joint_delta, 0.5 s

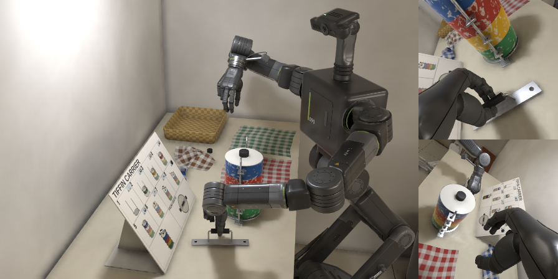R joints 102 66 -65 131 101 -78 25, 336 -171 337, -1 0 -100, 70 71 0, 50, tips 15 14 124, 24 79 125, 6 79 125, -10 40 66, -21 39 59. L joints 77 35 -88 68 119 -73 -86, 501 155 53, 0 0 -100, 33 94 0, 10, tips 15 -33 124, 24 -58 125, 7 -58 125, -10 -40 58, -21 -40 53. Torso joints 300. Base. Camera 901 1257 954, -28 -85 -44, -95 31 0

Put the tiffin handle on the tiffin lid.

Rt500500500i500500500m500500500r500500500l500500500 L551519529519509441538490t503475491i498512495m499512494r500499499l500499499 B500500500
